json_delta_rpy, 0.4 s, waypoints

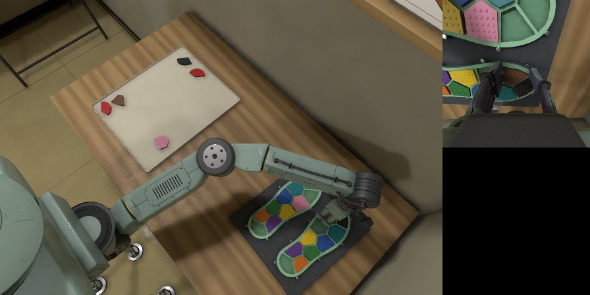R 773 -360 38, 0 0 -100, 100 -3 0, 52. Base. Camera 393 -278 962, 27 30 -91, 75 -66 0

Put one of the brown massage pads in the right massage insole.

{"arm": {"position": {"x": 0.3, "y": 0.1, "z": -0.9}, "rotation": {"roll": 0.0, "pitch": -0.1, "yaw": 0.0}, "grip": 0.56}, "base": {"forward": -0.2, "left": 0.1, "turn_left": 0.0}}
